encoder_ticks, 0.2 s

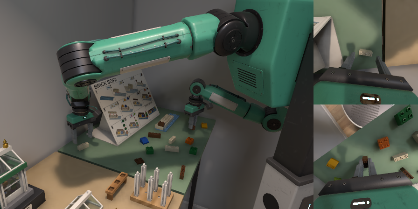R joints 15 -5 -50 95 8 -108 28, 405 84 56, 0 0 -100, -42 91 0, 15. L joints 13 77 -44 87 78 -59 34, 426 619 54, 0 -1 -100, -47 88 -1, 66. Torso joints 791. Base. Camera -521 694 608, 85 -37 -38, -37 -93 7
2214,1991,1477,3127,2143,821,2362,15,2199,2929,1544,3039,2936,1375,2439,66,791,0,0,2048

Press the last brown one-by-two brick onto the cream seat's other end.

2297,1967,1500,3044,2186,822,2287,8,2200,2928,1545,3038,2935,1374,2439,66,791,0,0,2048
